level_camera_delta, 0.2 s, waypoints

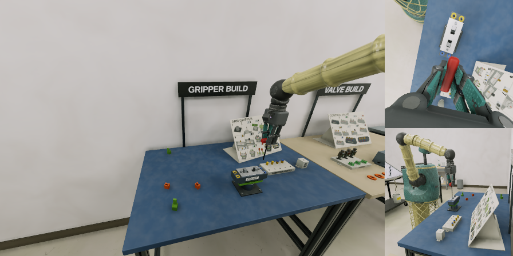R 369 293 549, -1 100 -1, -24 1 97, 19. Base. Camera 560, 0 39 92, 100 0 0

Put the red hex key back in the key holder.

R610516542500500499481 B500500500
